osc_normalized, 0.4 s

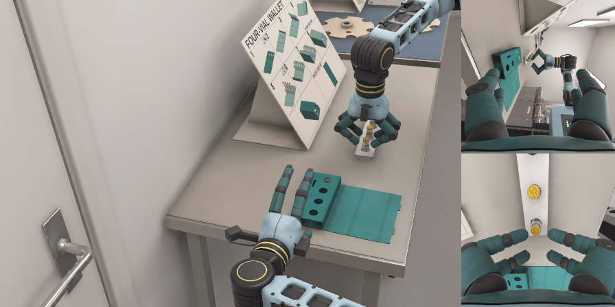R 330 -294 39, 0 0 -100, -96 29 0, 24, tips 19 -20 109, 19 20 109, -19 20 109, -19 -20 109. L 480 -1 110, -29 -95 -9, -2 -8 100, 112, tips 19 66 131, 19 -66 131, -19 -67 131, -19 66 131. Base. Camera 471 761 765, 13 -81 -57, -99 -10 -8

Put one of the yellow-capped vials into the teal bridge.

[0.008, 0.003, -0.078, 0.000, 0.000, 0.000, 0.57, 0.000, 0.000, 0.000, 0.000, 0.000, 0.000, 0.000, 0.000, 0.000, 0.000, 0.000, 0.000, 0.000, 0.000, 0.000, 0.000, 0.000, 0.000, -1.00, 0.000, 0.000, 0.000, 0.000, 0.000, 0.000, 0.000, 0.000, 0.000, 0.000, 0.000, 0.000, 0.000, 0.000, 0.000]
